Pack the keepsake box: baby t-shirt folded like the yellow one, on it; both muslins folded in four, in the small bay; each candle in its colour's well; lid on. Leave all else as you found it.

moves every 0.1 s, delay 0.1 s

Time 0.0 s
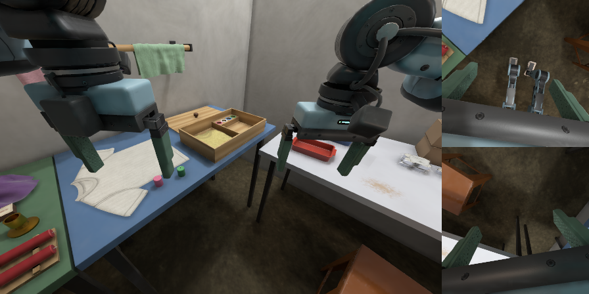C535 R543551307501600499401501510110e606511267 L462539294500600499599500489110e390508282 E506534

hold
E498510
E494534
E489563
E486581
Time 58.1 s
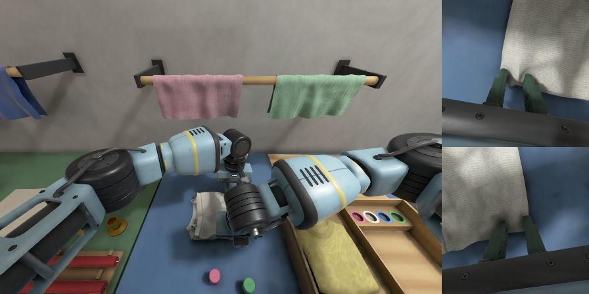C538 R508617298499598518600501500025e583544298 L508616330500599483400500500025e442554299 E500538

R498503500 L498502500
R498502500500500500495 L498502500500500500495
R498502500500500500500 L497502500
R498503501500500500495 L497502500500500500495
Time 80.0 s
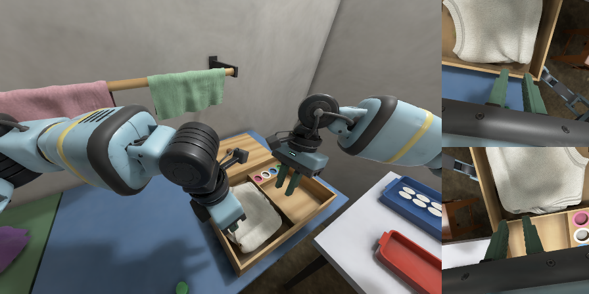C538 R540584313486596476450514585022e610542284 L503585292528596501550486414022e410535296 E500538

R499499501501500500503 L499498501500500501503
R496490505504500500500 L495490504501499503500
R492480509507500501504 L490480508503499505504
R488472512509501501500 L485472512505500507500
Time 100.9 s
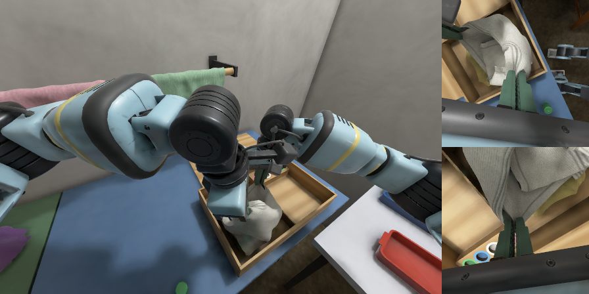C538 R528595329494600496401494490004e595555292 L509571293528596506483512402003e418531297 E500538

R501477497498514501500e504483500 L489486497498497502500
R501475497498515500500e504477500 L487485499498497502500
R502474495498516499500e503477500 L486484499498498502500
R502473494498517499500e503478499 L484483500498498502500
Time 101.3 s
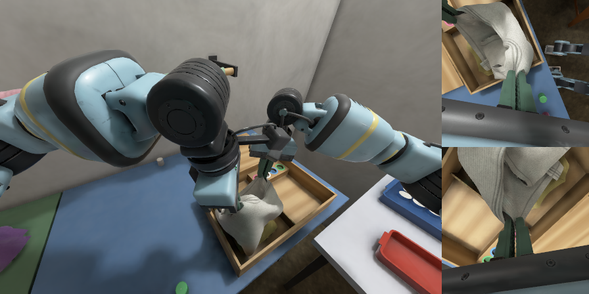C538 R528584328493600495401494512004e596548292 L504565292525597505486509401003e415528296 E500538

R502473493498517499500e505476497 L482482500498498502500
R503472492498517499500e504475497 L481481501498498502500
R503472492497518499500e505472495 L480481502498498502500
R503472491497518499500e503474496 L479480502498498503500
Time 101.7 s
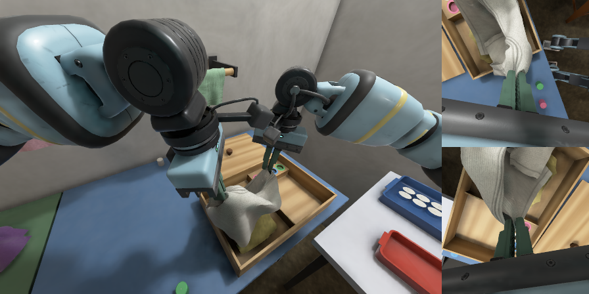C538 R530571324493600493409496541004e598535291 L495556293522598502489505401003e408523293 E500538

R502472490498518499500e503479495 L478480503498498503500e494494495
R502473489498518499500e503479495 L478481503498498503500e487491492
R503472490498518499500e503476493 L478481503498497502500
R503474490497518499500e502477493 L479481502498497502500
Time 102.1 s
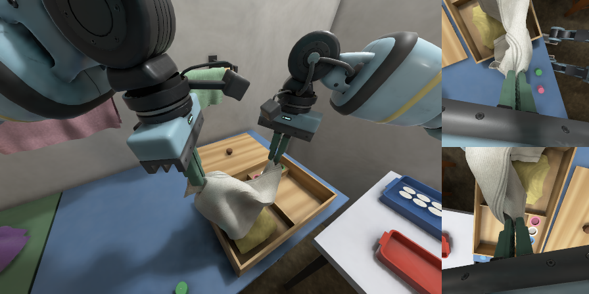C538 R531559320493599493423499564004e600525288 L486547294518598501492502400003e402519290 E500538

R502476491497517499500e501482494 L480483503498498502500
R501476491498516498500e499478493 L480483504499498503500
R500477491499516497500e499475491 L481484504499498503500
R499477490499515497500e498477492 L481483503498499503500e491488490
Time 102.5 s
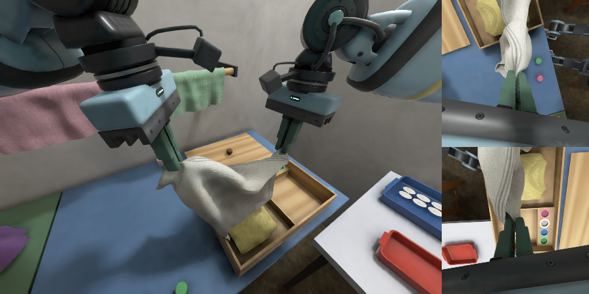C538 R531549316494599492442503581004e600515285 L477540295515599499495500400003e398516286 E500538

R498478490499514498500 L481484504498499503500e490484488
R498479491499514498500 L482485504499498503500e491487489
R498480491499514498500 L483486504499498503500e493492492
R497482490499513498500 L483487504e493491491
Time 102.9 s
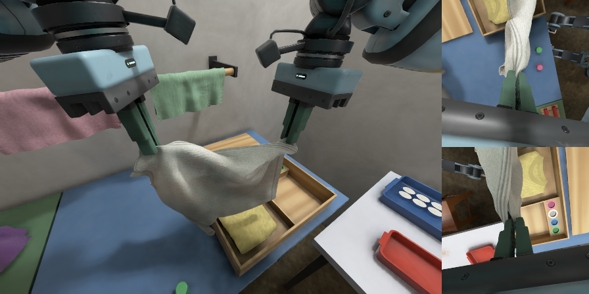C538 R531540312495600491461506592004e598509282 L469533297510599497497497400003e395511282 E500538

R496482490500513498500 L483487505499499502500e492487488
R496484490499512498500 L484488505499499503500e494489490
R497485491499511498500 L485488504499499503500
R497486492499511498500 L486489504499499502500
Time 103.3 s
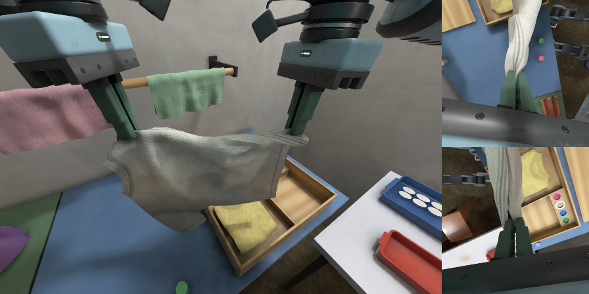C538 R529532308497600492478508597004e596503280 L462528299507600496498496400003e392507278 E500538

R496487492499511498500 L486490504499499502500
R496487492499510498500 L487491504499499502500
R497488493500509498500 L488491504499499502500
R497490493500508499500 L489492504499499502500
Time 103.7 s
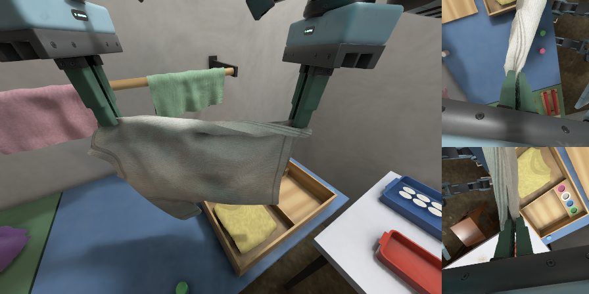C538 R528527305498600491492509599004e595500279 L457524300505600495499495400003e391506277 E500538

R497492494500507499500 L490493503e497494494
R499494496499504499500 L494496502500499501500
hold
R500500500500500500500
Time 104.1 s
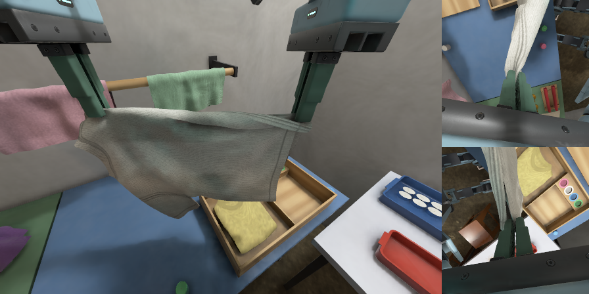C538 R527524302499600491500509600004e593497278 L454522302503600494501494400003e391504276 E500538

R500501501 L500500500
hold
hold
hold
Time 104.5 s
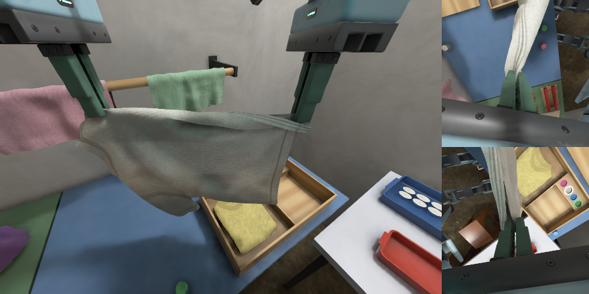C538 R527524303499600491500509600004e593497278 L454522302503600494501494400003e390504276 E500538

B500500503
B500500512
B500500526
B500500541
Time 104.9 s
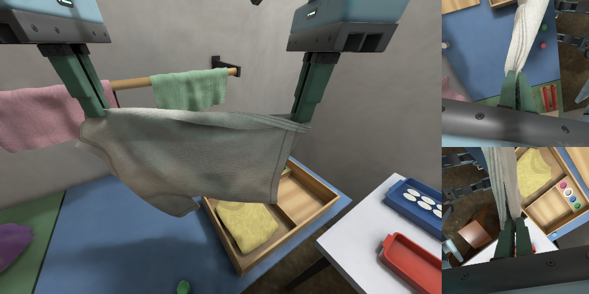C538 R527524303499600491500509600004e594497277 L454522302503600494501494400003e391504277 E500538

B500500553
B500500563
B500500569
B500500573
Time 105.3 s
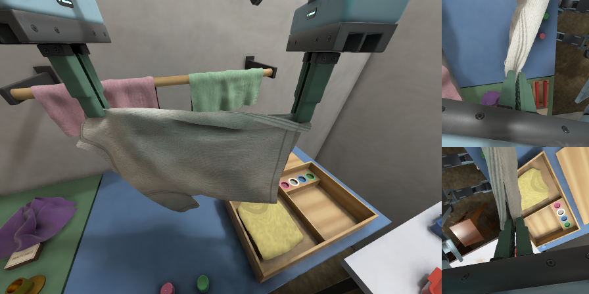C538 R527524303499600491500509600004e593497278 L454522302503600494501494400003e390504275 E500538

B500500574
R501500500500500500495 B500500571
B500500565
B500500556
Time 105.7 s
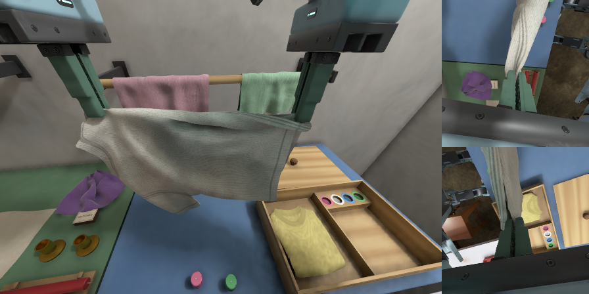C538 R527524303499600491500509600003e593497278 L454522302504600494501494400003e390504276 E500538

B500500545
B500500531
B500500517
hold
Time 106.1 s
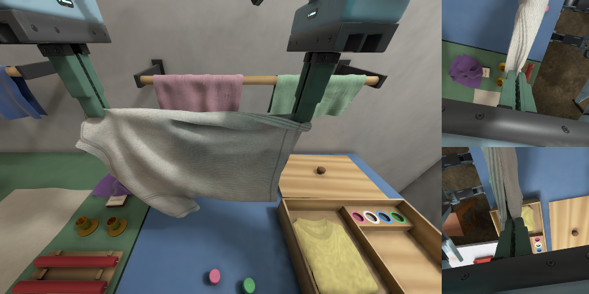C538 R527524303499600491500509600003e593497278 L454522302504600494501494400003e391504276 E500538

hold
hold
hold
hold
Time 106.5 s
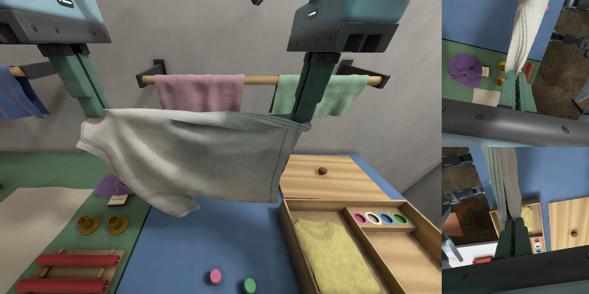C538 R527524303499600491500509600003e593497278 L454522302503600494501494400003e390504276 E500538

L500500500
hold
hold
hold
hold
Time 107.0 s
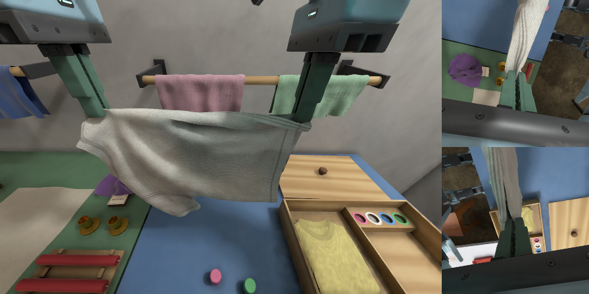C538 R527524303499600491500509600003e593497278 L454522302503600494501494400003e390504276 E500538

hold
R501502491499500500500 L500502492499500501500
R501505482498500500500 L500505484497500501500
R502506477497500500500 L500506479496500501500
R502507476496500499500 L500507478496501501500
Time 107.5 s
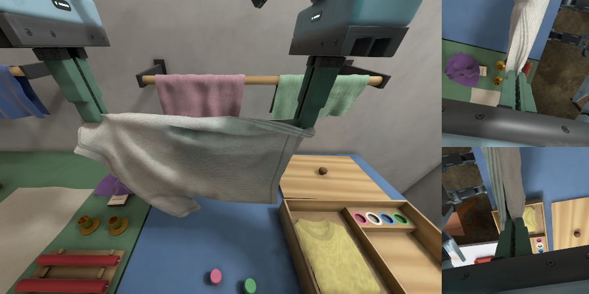C538 R527526299499599490501510599003e595497277 L454523298502600492500492400003e390504275 E500538

R501509476496500499500 L501508478495501501500
R501510475496500500500 L501509478495500501500
R501511475496500500500e509501495 L500511477495500501500e493502496
R501512475495500499500e507500495 L500512476494501501500e493502495
